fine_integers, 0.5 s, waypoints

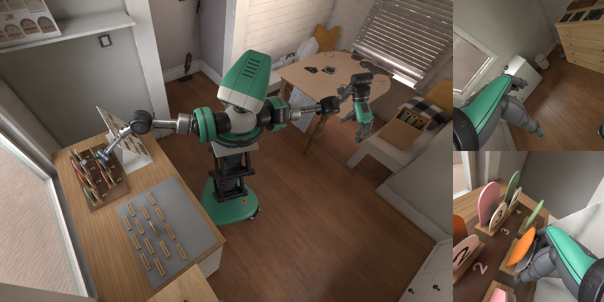R -150 -822 75, 5 -12 -99, -94 -33 -1, 63, tips 15 -6 124, 15 100 126, 6 44 74, -10 41 65, -22 40 58. L 343 392 591, 0 0 -100, -100 0 0, 96, tips 15 12 123, 21 -106 124, 4 -106 125, -13 -107 122, -28 -104 102. Base. Camera 801 -376 1268, -57 23 -79, 29 95 6
-14963,-82246,7467,24992,-17779,1673,6289,1518,-632,12418,1506,9957,12555,645,4357,7368,-1010,4144,6456,-2197,4036,5761,34259,39238,59146,22196,-22210,-46,9600,1503,1202,12307,2111,-10567,12423,401,-10621,12530,-1254,-10689,12155,-2815,-10437,10222,0,0,0

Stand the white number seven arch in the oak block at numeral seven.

-14910,-82287,10380,24992,-17779,1672,6249,1532,-593,12420,1510,9949,12558,646,4390,7324,-1007,4016,6625,-2106,3932,5893,34265,39243,59142,22222,-22208,-9,9600,1502,1199,12308,2111,-10567,12423,401,-10620,12530,-1255,-10691,12154,-2815,-10437,10222,19,21,0
